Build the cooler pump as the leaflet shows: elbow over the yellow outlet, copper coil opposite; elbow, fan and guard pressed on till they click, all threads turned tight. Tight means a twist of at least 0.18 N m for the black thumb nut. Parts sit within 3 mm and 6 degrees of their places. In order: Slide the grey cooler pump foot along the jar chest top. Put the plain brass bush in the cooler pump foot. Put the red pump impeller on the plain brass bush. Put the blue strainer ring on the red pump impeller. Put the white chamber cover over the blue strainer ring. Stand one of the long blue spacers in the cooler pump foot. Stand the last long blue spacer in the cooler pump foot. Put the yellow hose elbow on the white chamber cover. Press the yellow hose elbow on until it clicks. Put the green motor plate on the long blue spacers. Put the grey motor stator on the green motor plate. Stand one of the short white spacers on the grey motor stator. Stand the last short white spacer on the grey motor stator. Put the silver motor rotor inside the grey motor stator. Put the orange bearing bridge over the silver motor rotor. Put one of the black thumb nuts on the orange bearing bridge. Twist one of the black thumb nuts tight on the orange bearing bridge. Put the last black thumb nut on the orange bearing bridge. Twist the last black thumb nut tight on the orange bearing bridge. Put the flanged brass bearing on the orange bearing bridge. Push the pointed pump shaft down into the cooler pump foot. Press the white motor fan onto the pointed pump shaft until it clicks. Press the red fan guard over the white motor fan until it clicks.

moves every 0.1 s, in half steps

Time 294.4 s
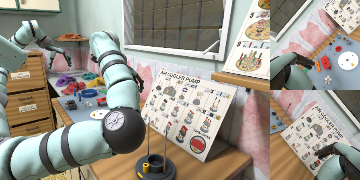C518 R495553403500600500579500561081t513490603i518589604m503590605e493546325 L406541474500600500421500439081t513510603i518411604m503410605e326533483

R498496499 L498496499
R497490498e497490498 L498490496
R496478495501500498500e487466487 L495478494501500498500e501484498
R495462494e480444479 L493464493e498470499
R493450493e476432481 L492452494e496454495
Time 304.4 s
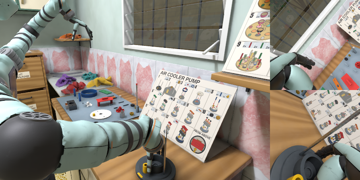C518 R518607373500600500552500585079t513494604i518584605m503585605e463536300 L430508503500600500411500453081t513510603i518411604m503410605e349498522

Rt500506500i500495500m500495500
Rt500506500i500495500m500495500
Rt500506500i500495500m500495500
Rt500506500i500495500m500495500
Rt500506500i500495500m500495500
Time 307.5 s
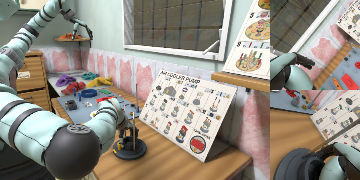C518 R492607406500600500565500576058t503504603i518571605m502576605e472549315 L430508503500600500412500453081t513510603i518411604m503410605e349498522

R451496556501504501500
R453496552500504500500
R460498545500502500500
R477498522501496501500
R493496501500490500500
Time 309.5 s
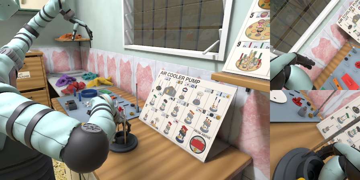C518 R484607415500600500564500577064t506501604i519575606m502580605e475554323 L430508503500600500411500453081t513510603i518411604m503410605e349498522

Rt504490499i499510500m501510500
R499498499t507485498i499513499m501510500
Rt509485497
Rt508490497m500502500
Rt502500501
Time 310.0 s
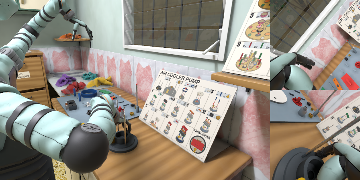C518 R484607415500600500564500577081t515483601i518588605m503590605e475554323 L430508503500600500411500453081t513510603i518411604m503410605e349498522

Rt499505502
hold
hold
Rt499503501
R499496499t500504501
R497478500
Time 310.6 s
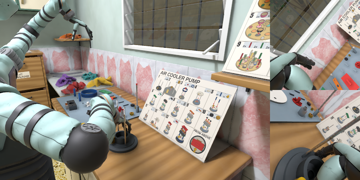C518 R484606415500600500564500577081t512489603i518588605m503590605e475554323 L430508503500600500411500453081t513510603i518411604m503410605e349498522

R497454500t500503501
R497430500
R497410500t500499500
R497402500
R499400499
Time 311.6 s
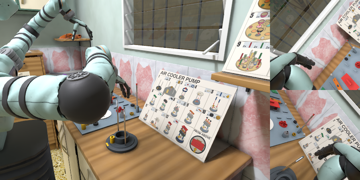C518 R484563415500600500564500577081t512490603i518588605m503589606e477528323 L430508503500600500411500453081t513510603i518411604m503410605e349498522

R499484499
hold
hold
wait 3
Li499500500m500511500
Li497500500m500533492
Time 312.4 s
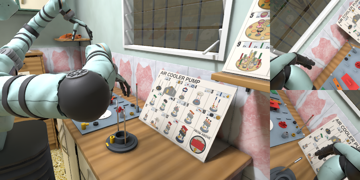C518 R484563415500600500564500577081t512490603i518588605m503589606e477527323 L430508503500600500411500453081t513510603i518411604m503413605e349498522

Li496500500m501548473
Li496500500m502540461
Lm502520466
hold
hold
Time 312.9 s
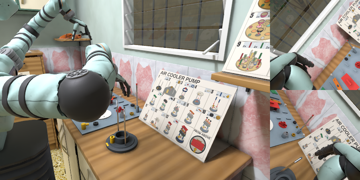C518 R484563415500600500564500577081t512490603i518588605m503589606e477527323 L430508503500600500411500453060t513511603i513412604m505463564e349498522

hold
hold
R497498497501498501500
R493500496503498506500
R490504493504496513500e499528490
R489506489508494517500e495540480
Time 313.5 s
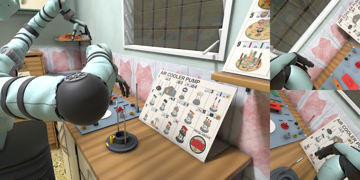C518 R483563415497600501563501578081t512490603i518588605m503589606e477529322 L430508503500600500411500453060t513510603i513412604m505463563e349498522

R490506484512494521500e489542472
R490504479514494526500e485548467
R492502472518494527500e478556460
R493498465522494526500e469556452
R498492458525496526500e464554452
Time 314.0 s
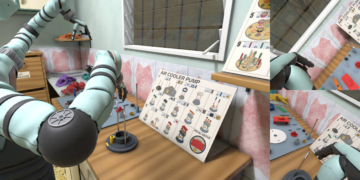C518 R480564409472594517557503582081t512490603i518588605m503589606e471542311 L430508503500600500411500453060t513510603i513412604m505463563e349498522

R503486449528500523500e455550446
R509482441531502520500e445544441
R512476435531504517500e441538443
R514470428531508512500e436526443
R515468424528510506500e433514443
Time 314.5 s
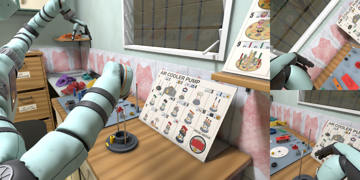C518 R482559395458581541559490580081t512490603i518588605m503589606e455553294 L430508503500600500411500453060t513510603i513412604m505463563e349498522

R516464422527512502500e434502447
R515460424524512499500e437494453
R512458429520512495500e441488460
R511458436517512492500e447480465
R506462443514512492500e452478471
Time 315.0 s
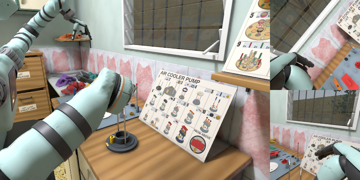C518 R488548373467569565568470567081t512490603i518588605m503589606e437551282 L430508503500600500411500453060t513510603i513412604m505463563e349498522

R505464453510510493500e459478476
R503468463507508493500e469480483
R500476475506506494500e478484488
R499484484503504497500e489486494
R499490493
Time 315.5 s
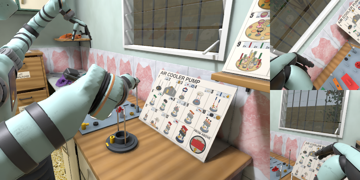C518 R489541364476566572571461559081t512490603i518588605m503589606e429547277 L430508503500600500411500453060t513510603i513412604m505463563e350498522

hold
hold
hold
R497522500t500502501i500497501m500497500 L516518499500502500500t500498501i500503501
R497550500501500499500t500508501i500491501m500492500 L535542499500506500500t500492501i500508501
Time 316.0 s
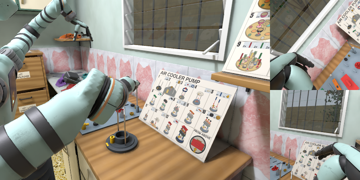C518 R489544364476566572571461559081t513491604i518586605m503588605e429548277 L433511503500600500411500455058t513510604i513414605m505463563e351499523

R497574500t500511501i500488501m500489500 L551560498500508500500t500489501i500512501
R499590501t500512501m500489500 L561570496501508499500t500488501i500510500
R499594501499500499500t500512500i500496498m500489500 L564576496501508499500i500506499
R497592500t500511500i500495499m500488500e484546510 L564576496501510499500t500494499i500506499
R496578499t500511500i500491500m500488500e487536510 L564576496501510499500t500497498i500510499
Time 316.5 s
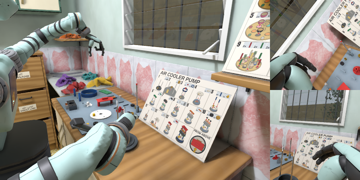C518 R489569364477565572571460559050t513509605i518573606m503570606e424562279 L450532502499600501407500462037t513495605i513429606m505463563e362506525

R496558499t500511500i500489500m500488500 L564576496501508499500t500493499i500511500
R497530500t500510500i500490500m500487500 L565578495501508499500t500490500i500505500
Rt500509500i500488500m500487500 L567578496501510499500t500489500i500505500
Rt500510500i500488500m500494500 L565578498501510499500t500497500i500505499
Rt500504500i500493500m500495500 L565576498501510499500t501487498i502518496m500500498
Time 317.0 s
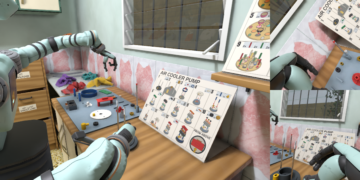C518 R489575364477566572571461559019t513523605i518555606m503554606e422566280 L469554501498600502404499470020t513485605i513440605m505463563e378517525

Rt500505499i500495499 L565576498500510497500t500498500i500501500m500500499
Ri500496499m500497499 L564576496500508497500t500491498i500506499
Rt501510497i500492498m501496498 L565576495503508497500t499502501i499492502m500500501
Rt501500500i500499500m500500499 L567576496503508497500
Rt501506499i500497499m500498500 L565578498501510499500
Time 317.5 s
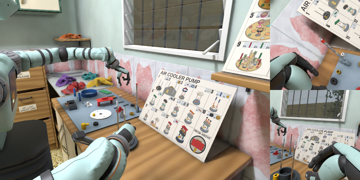C518 R489575364477566572571461559008t513529603i518549605m503550604e422566280 L488576500498600502402499479016t513481605i513441605m506463562e393531519

Rt499497501i500503501m500502501 L565576498501510499500
Rt499498501i500503501 L565576498503508497500
L561574496501508496500
L544566496500506497500
L524554499501504499500
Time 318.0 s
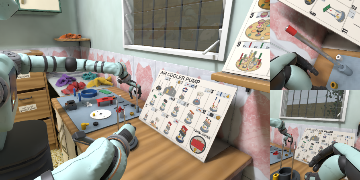C518 R489575364477566572571461559012t513527604i518552606m504552605e422566280 L503596499498600503401499486017t513482605i513440605m506463562e407545507

L510528502
hold
L497498500
hold
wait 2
L496494501
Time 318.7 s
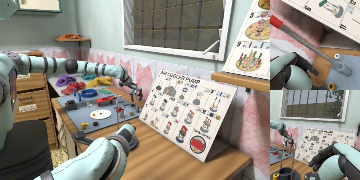C518 R489575364477566572571461559012t513527604i518552606m504552605e422566280 L505599500499600504401500486017t513482605i513440605m506463562e409547505

L494494503
hold
L496496501
hold
hold
L497510500
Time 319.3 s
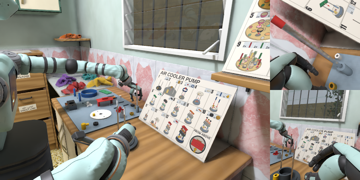C518 R489575364477566572571461559012t513527604i518552606m504552605e422566280 L504599500499600504401500486017t513482605i513440605m506463562e408547505

L496526501
L496532501
L496534501
L496534501500500497500
L497528500
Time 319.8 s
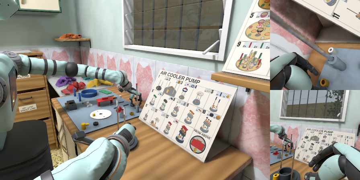C518 R489575364477566572571461559012t513527604i518552606m504552605e422566280 L504608500500600504401500487017t513482605i513440605m506463562e408552504

L496516499
hold
hold
Lt500495500i500503500
Lt500493500i500505500
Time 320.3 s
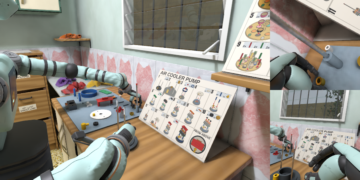C518 R489575364477566572571461559012t513527604i518552606m504552605e422566280 L504610500500600504401501487015t513479605i513441606m506463562e408553504

Lt500493500i500506500
Lt500494500i500506500
Lt500494500i500506500
Lt500494500i500506500
Lt500498499i500502499
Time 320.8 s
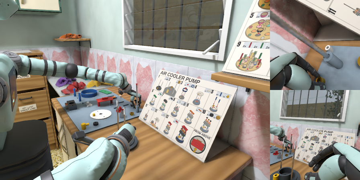C518 R489575364477566572571461559012t513527604i518552606m504552605e422566280 L504610500500600504401501487004t513472605i513448606m506463562e408553504

Lt500494498i501506498m500500499
Lt501491497i502509497m500500497
Lt501491497
Li501509497m500500497
Lt501491497m500500497
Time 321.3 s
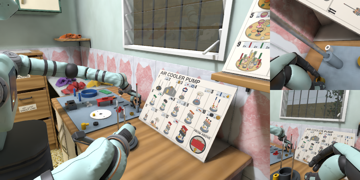C518 R489575364477566572571461559012t513527604i518552606m504552605e422566280 L504610500500600504401501487003t513472605i513449605m506463559e408553504

hold
hold
L497468500m500500497e503480506
L497438500e501464513
L496416501e501456513
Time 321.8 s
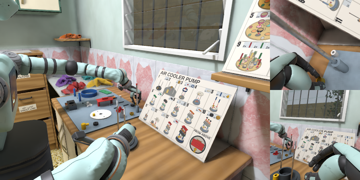C518 R489575364477566572571461559012t513527604i518552606m504552605e422566280 L504602500500600504401501486003t513472604i513449605m506463555e408549505

L496400501m500500498
L497394500
L497394500
L496392496m500499499
L496394487
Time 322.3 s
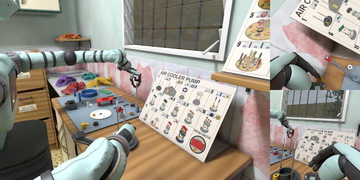C518 R489575364477566572571461559012t513527604i518552606m504552605e422566280 L504573499500600504401501487003t513471604i513449605m506462553e407535508

L490406465
L485424439500498500500
L480450419499496501500
L477474405499496501500e512470483
L477488399
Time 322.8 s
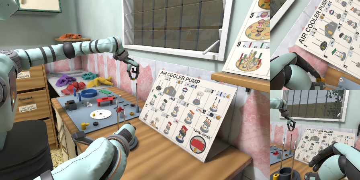C518 R489575364477566572571461559012t513527604i518552606m504552605e422566280 L500559481500600503401501484003t513471604i513449605m506462553e409524506

L477494399500498500500
L477498399500496500500
L477498399
L476496398499498501500
L476498398499496501500
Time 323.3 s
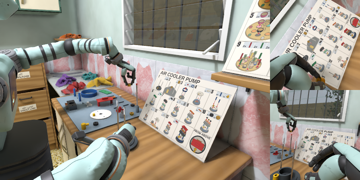C518 R489575364477566572571461559012t513527604i518552606m504552605e422566280 L494559450500600504402500481003t513471604i513449605m506462553e415519497

L477498399
L477498399500498500500
L477500399500496500500
L477506402
L480518419499498501500
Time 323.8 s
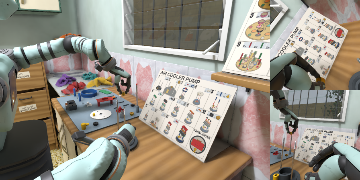C518 R489575364477566572571461559012t513527604i518552606m504552605e422566280 L488561423499600504402500478003t513471604i513449605m506462553e422514480

L484532438
L488544456
L490552473
L495556486
L496560493
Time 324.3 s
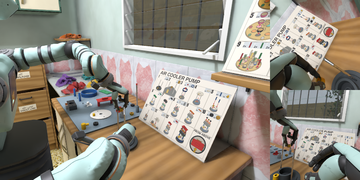C518 R489575364477566572571461559012t513527604i518552606m504552605e423566280 L487575413499600504403500478003t513471604i513449605m506462553e426520471

L494562497t500492497
L494562500
L496562501
L499560501
L499556501
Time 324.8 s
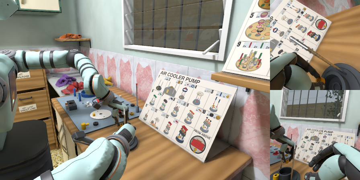C518 R489575364477566572571461559012t513527604i518552606m504552605e422566280 L487593413499600504403499478004t513472604i513449605m506462553e427531470

L496550501
L496528501
hold
hold
hold
L496498501501498496500
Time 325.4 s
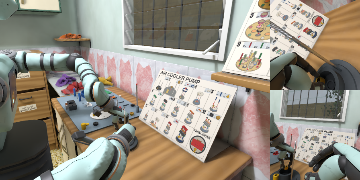C518 R489575364477566572571461559012t513527604i518552606m504552605e422566280 L486599413499600503403500478004t513472604i513449605m506462553e427536470

L496502501501498493500
L496510501501500493500e501502496
L496518501
L497526500
L497530500
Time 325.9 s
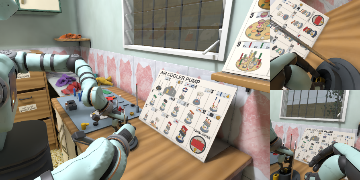C518 R489575364477566572571461559012t513527604i518552606m504552605e423566280 L486603413503600505403504477004t513472604i513449605m506462553e427538469

L499520501
L500508503
L497500503
L493498501
L494498500
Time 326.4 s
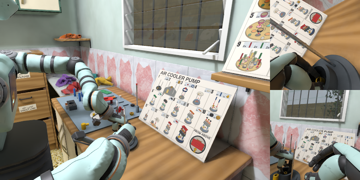C518 R489575364477566572571461559012t513527604i518552606m504552605e423566280 L486607413503600505403504477003t513472604i513449605m506462553e427540469

L496498499
L497500497
L499500499
hold
L497498503500500497500
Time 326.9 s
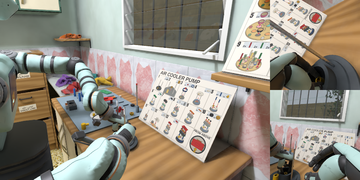C518 R489575364477566572571461559012t513527604i518552606m504552605e423566280 L486607413503600504403504477003t512471604i513449605m506462553e427540468

hold
hold
hold
Lt501496500i501505499
Lt499500500i500501500
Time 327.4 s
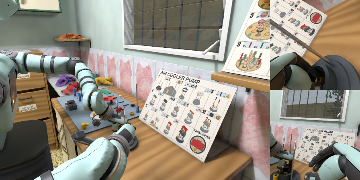C518 R489575364477566572571461559012t513527604i518552606m504552605e423566280 L486607413504600504403505477004t512471604i513449605m506462553e427541469

Lt500501500i500499500
Lt500502500i500498500
hold
Lt500503500
Li500498500
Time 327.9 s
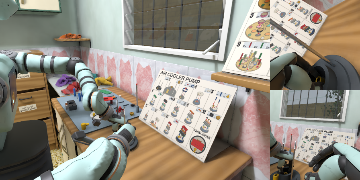C518 R489575364477566572571461559012t513527604i518552606m504552605e423566280 L486607413504600504403505477004t513472604i513447606m506462553e427541469

Lt500504500
Li499497500
Lt499505500
Lt499506500i499496500
hold
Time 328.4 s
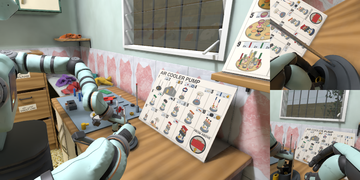C518 R489575364477566572571461559012t513527604i518552606m504552605e423566280 L486607413504600504403505477004t513471603i513448605m506462553e427541469

L496496501t499507501
L496494501t499508501i499495500
L496494501t499509501i499495500
L497494500i499495500
L497496500
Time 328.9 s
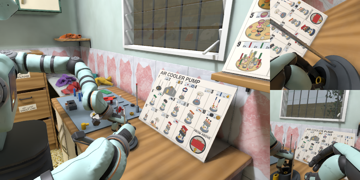C518 R489575364477566572571461559012t513527604i518552606m504552605e423566280 L486606413504600504403505477007t512474603i513447604m506462553e427540469

Lt500502501i500499500m499501509
Lt501496500i501504499m500501507
Lt501495499i501505499m500500502
Lt501495499m500500497
L499488501i500503500
